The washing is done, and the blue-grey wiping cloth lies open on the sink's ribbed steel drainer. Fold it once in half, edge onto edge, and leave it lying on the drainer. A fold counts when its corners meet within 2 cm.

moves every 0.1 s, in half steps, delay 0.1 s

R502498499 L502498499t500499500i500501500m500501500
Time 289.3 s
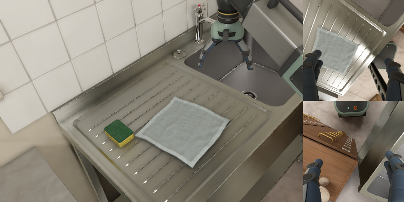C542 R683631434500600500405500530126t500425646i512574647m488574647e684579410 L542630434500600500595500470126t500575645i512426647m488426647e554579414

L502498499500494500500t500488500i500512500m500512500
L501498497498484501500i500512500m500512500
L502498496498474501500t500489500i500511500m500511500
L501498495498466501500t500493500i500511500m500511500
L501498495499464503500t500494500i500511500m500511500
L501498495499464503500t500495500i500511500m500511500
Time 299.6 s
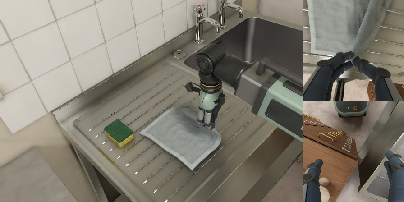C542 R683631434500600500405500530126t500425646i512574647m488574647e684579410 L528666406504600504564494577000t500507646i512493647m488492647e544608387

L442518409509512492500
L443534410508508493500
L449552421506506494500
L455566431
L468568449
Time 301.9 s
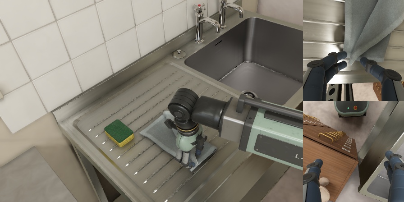C542 R683631434500600500405500530126t500425646i512574647m488574647e684579410 L512676384509599510569486571027t500522645i512479647m488479647e529617366

L501450557498526508500
L503458581497536511500
L503468597496542514500
L502478607496546514500
L502486612496548514500
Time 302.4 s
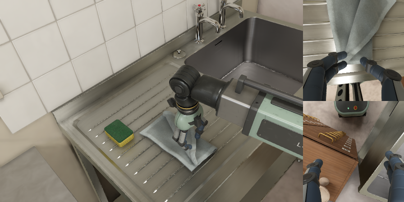C542 R683631434500600500405500530126t500425646i512574647m488574647e684579410 L512669396505600507582492557027t500522645i512479647m488479647e530611375

L502494612494550513500
L502506612494550513500
L502516612494550513500
L503528609494548513500
L503536605493546511500
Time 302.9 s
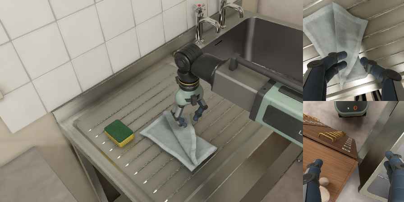C542 R683631434500600500405500530126t500425646i512574647m488574647e684579410 L512669416498600502596501528027t500522645i512479647m488479647e531610396

L504542590494540510500
L502540571495532507500
L503530545
hold
hold
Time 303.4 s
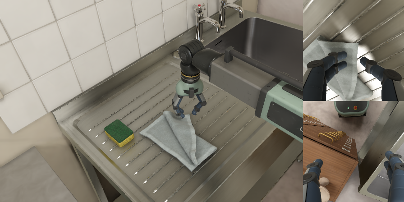C542 R683631434500600500405500530126t500425646i512574647m488574647e684579410 L512676431493600499600507506027t500522645i512479647m488479647e533616412

hold
hold
L497510502500498500500
L493520504500494500500
L491530505
L495534503500494500500
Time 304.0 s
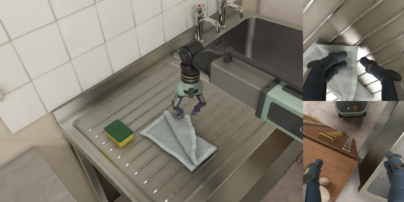C542 R683631434500600500405500530126t500425646i512574647m488574647e684579410 L512678432493600500600507506027t500522645i512479647m488479647e532618413

L497532502
L500526500
L500518500
hold
hold
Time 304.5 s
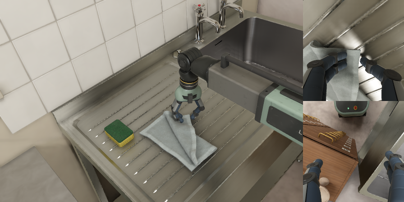C542 R683631434500600500405500530126t500425646i512574647m488574647e684579410 L511684432493600499599507509027t500522645i512479647m488479647e532622414

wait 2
Lt500496500i500505500m500505500
hold
Lt500496500i500505500m500505500
Lt500496500i500505500m500505500
Lt500496500i500505500m500505500
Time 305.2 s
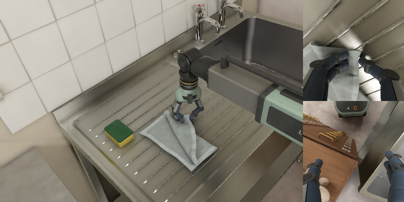C542 R683631434500600500405500530126t500425646i512574647m488574647e684579410 L511684432493600499599507509018t500518645i512483647m488483647e531623414

Lt500496500i500505500m500505500
Lt500496500i500505500m500505500
Lt500496500i500505500m500505500
Lt500496500i500505500m500505500
Lt500495500i500505500m500505500
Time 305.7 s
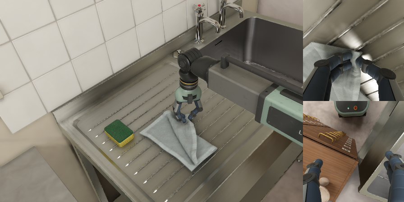C542 R683631434500600500405500530126t500425646i512574647m488574647e684579410 L511684432493600499599507509006t500513645i512490647m488490647e531623414

Lt500495500i500506500m500505500
Lt500494500i500501500m500505500
Lt500499499i500501499m500506500
Lm500506500
Lt500494497i500506498m500504498
L502502499t500489496i500508497m500505497
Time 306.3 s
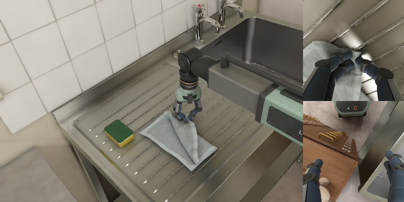C542 R683631434500600500405500530126t500425646i512574647m488574647e684579410 L511684432493600499599507509003t500513646i512490647m488496648e532622414

Lt500487495i500510496m500506496
hold
Li500508497
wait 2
L499484498502498499500
L494464494502494499500
L480440486502484496500
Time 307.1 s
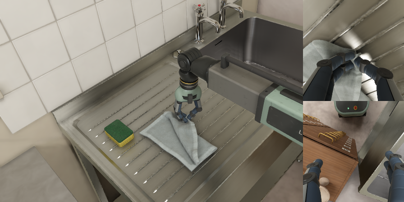C542 R683631434500600500405500530126t500425646i512574647m488574647e684579410 L511684432493600500599507509000t500510646i512494646m488494647e531622413

L469422479504476495500
L456420472507466492500
L446424467508460491500
L441438465509458488500
L441452465507458489500
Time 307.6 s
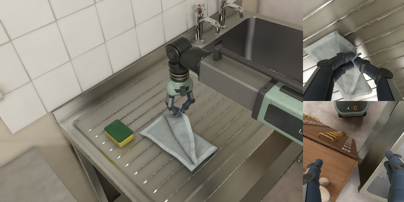C542 R683631434500600500405500530126t500425646i512574647m488574647e684579410 L504671428497600502596502527000t500510646i512494646m488494647e525612410

L456468472504468491500
hold
hold
hold
hold
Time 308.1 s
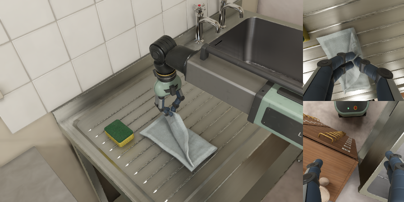C542 R683631434500600500405500530126t500425646i512574647m488574647e684579410 L497666424502600505590497543000t500510646i512495646m488494647e515607405

hold
hold
hold
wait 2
L482498492502488496500
L460500484505476493500
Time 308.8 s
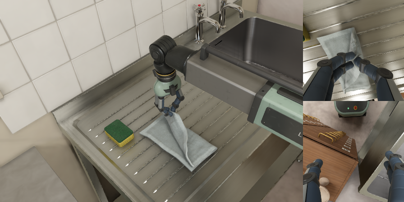C542 R683631434500600500405500530126t500425646i512574647m488574647e684579410 L497666424502600504590497543000t500510646i512495646m488494647e515607405

L440504477505464488500
L432510475505458488500
L428522475504458486500
L429538477503460489500
L433554481502468492500
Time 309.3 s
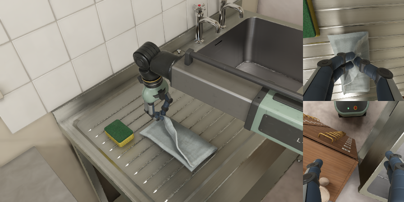C542 R683631434500600500405500530126t500425646i512574647m488574647e684579410 L487667421507599508579490560000t500510645i512495646m488494647e504608401

L442564483501476495500
L459562489
L473554493
L486534496
L495518499
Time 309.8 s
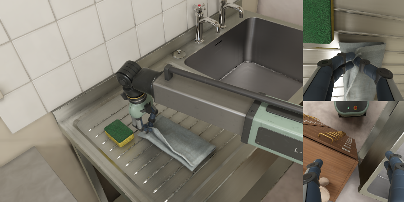C542 R683631434500600500405500530126t500425646i512574647m488574647e684579410 L477678418510599510569486571000t500510645i512495646m488494647e492618398

hold
hold
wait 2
L501496497t500493497i500502499m500505498
L498496497t500506500i500490501m500492500
L497492495t500520500i500477501m500478500
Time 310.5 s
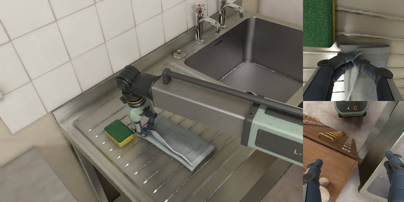C542 R683631434500600500405500530126t500425646i512574647m488574647e684579410 L476681418510599510569486571000t500510645i512495646m488494647e492620398

L496490493t500522500
L496486493t500519500i500480500m500480500
L496480493
L496472493t500504500
L497464495
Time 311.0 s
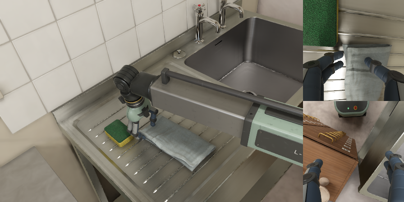C542 R683631434500600500405500530126t500425646i512574647m488574647e684579410 L475679417510599510569486571047t500533646i512469647m488469647e491619397

L500448493
L507432492
L519410489
L532398488
L544402488
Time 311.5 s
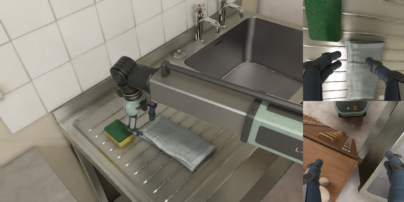C542 R683631434500600500405500530126t500425646i512574647m488574647e684579410 L475670415509599510569486571050t500534646i512467646m488467647e491611396

L548418491
L537444492
hold
L511486498
hold
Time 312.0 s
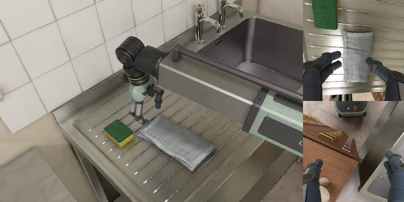C542 R683631434500600500405500530126t500425646i512574647m488574647e684579410 L482656413509599510569486571050t500534646i512467646m488467647e497599394

hold
hold
L500512521499500498500
L498530540495500496500
L496554560494500494500
L491574565494500494500
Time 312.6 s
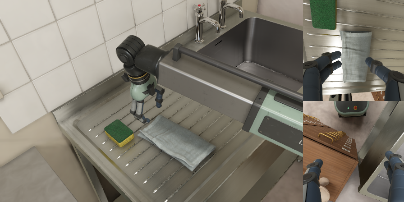C542 R683631434500600500405500530126t500425646i512574647m488574647e684579410 L482657415510599510569486571050t500534646i512467646m488467647e497600396

L489586553495500496500
L489592532
L489582513
L493566500
L494542494
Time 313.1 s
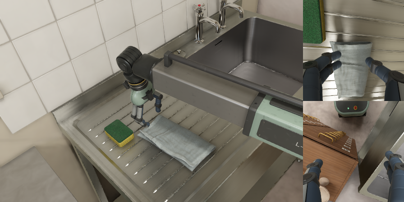C542 R683631434500600500405500530126t500425646i512574647m488574647e684579410 L480672424513599506568486572050t500534646i512467646m488467647e493613406

hold
hold
L502500499
hold
hold
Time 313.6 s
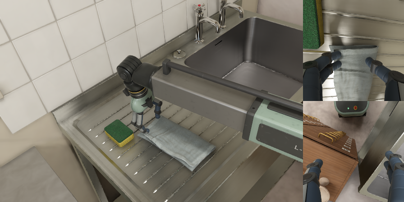C542 R683631434500600500405500530126t500425646i512574647m488574647e684579410 L479678423513599507568486572050t500534646i512467646m488467647e492618405

L502500499
L499502498
L497506495
L496508493
L496510493
L496510493
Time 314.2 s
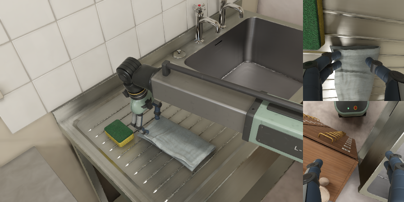C542 R683631434500600500405500530126t500425646i512574647m488574647e684579410 L479679423513599507568486572050t500534646i512467646m488467647e492618405

L496512493
L496512493
L497512495
L498512497
L498512497
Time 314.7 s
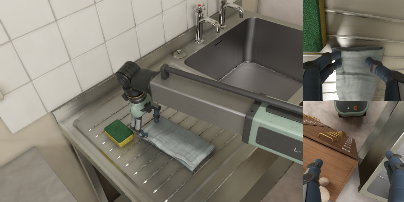C542 R683631434500600500405500530126t500425646i512574647m488574647e684579410 L478682422513599507568486572050t500534646i512467646m488467647e491621404

L499514498
L499514498
L503496501
Li500498501
Li500497502m500497501
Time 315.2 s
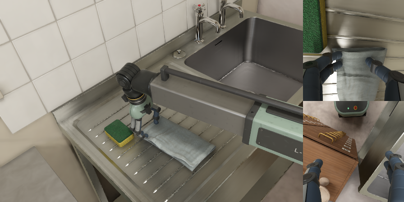C542 R683631434500600500405500530126t500425646i512574647m488574647e684579410 L477682421513599506568487572048t500534646i512469646m488469646e490622403

hold
Lm500497500
Li500498501
L500492500
L499476498i500498500
L498452497
